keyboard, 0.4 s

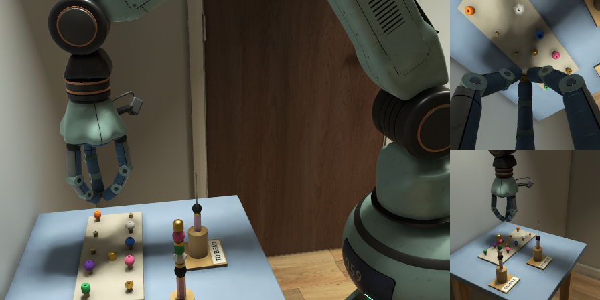R -194 312 599, -1 100 1, 48 1 -88, 7, tips 0 -13 146, 9 6 146, -10 6 146. Camera 434, 0 38 93, 100 0 0

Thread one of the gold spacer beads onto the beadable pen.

> d78 r49 w1 e7 x7
